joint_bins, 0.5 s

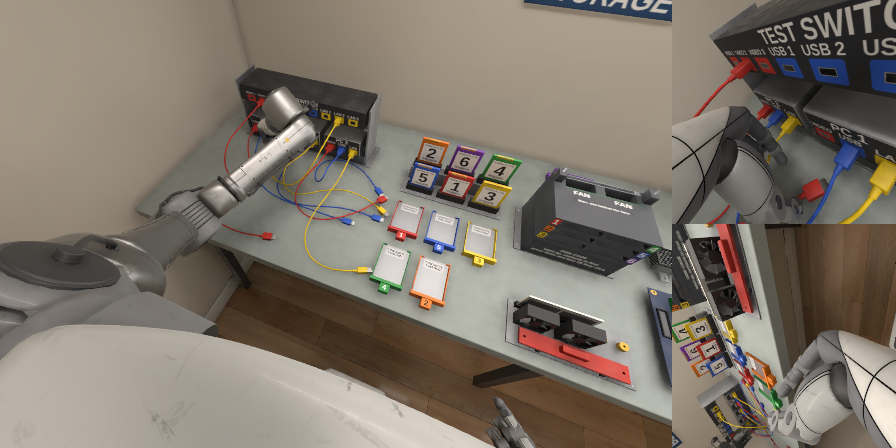R joints -62 17 4 143 96 -39 74, 230 -224 89, 62 71 32, 49 -4 -87, 9, tips 16 33 135, 16 68 135, 7 47 80, -11 44 71. L joints 32 34 -21 82 6 -91 86, 707 451 52, 9 -5 -99, -42 -91 1, 26, tips 14 -22 134, 17 -81 135, 7 -47 80, -11 -43 72. Torso joints 793. Base. Head 22 55. Camera 119 28 636, 53 22 -82, 38 -93 0

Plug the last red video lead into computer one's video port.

128 128 128 128 128 128 128 21 128 128 128 128 128 128 128 128 128 128 128 128 127 126 127 123 126 133 129 40 128 125 128 128 134 128 128 128 128 128 128 128 128 128 128 128 128 128
